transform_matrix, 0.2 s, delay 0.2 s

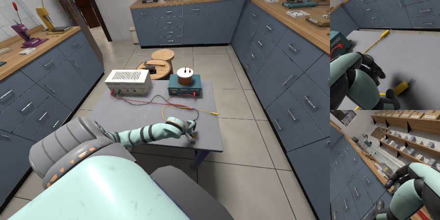R 488 -361 192, 61 8 -78, 79 -7 61, 14, tips 14 21 91, 14 58 92, 6 36 62. L 382 140 28, 3 -25 -97, -99 -14 1, 14, tips 14 -21 91, 14 -58 91, 5 -36 62. Base. Head 40 47. Camera 123 50 588, 41 44 -80, 64 -77 -9
right matrix: 0.005 0.789 0.614 0.488 0.994 -0.072 0.084 -0.361 0.111 0.610 -0.785 0.192; gripper: 0.014; thumb: 0.014 0.021 0.091; index: 0.014 0.058 0.092; middle: 0.006 0.036 0.062
left matrix: 0.139 -0.990 0.031 0.382 -0.958 -0.142 -0.249 0.140 0.250 0.005 -0.968 0.028; gripper: 0.014; thumb: 0.014 -0.021 0.091; index: 0.014 -0.058 0.091; middle: 0.005 -0.036 0.062
base: 0.000 0.000 0.000
head: 0.700 0.821

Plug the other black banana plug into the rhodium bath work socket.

right matrix: 0.005 0.790 0.614 0.488 0.994 -0.071 0.083 -0.360 0.109 0.609 -0.785 0.193; thumb: 0.014 0.020 0.091
left matrix: -0.193 -0.976 -0.103 0.405 -0.936 0.215 -0.280 0.158 0.295 0.042 -0.954 0.043
head: 0.698 0.821
